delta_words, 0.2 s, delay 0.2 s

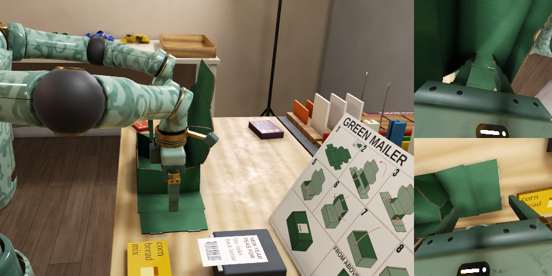R -60 463 791, 0 100 5, 18 5 -98, 110. L -112 463 1106, 1 100 1, -99 2 -16, 50. Base. Camera 542, 2 39 92, 100 -4 0

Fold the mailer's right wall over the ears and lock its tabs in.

R right 3 down 50 near 7 tipaway 0 open 1 L right 2 down 14 away 2 tipaway 0 open 1 B500500500
